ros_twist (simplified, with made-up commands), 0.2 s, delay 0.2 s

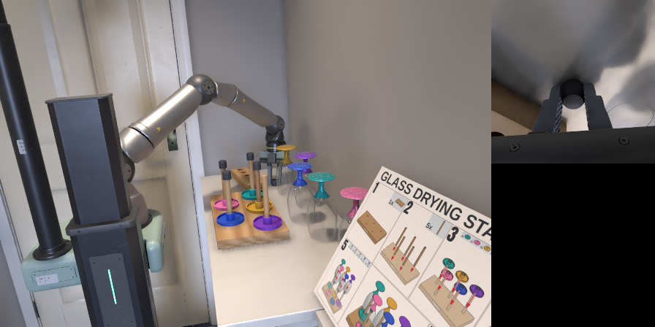R 364 -525 17, -17 11 -98, -52 -85 0, 23. Base. Camera -923 -211 489, 95 -15 -28, -18 -98 -8

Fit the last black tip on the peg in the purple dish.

twist: {linear: {x: 0.000, y: 0.000, z: 0.163}, angular: {x: 0.00, y: 0.00, z: 0.00}}
gripper: {position: 0.000}
cmd_vel: {linear: {x: 0.000, y: 0.000}, angular: {z: 0.00}}
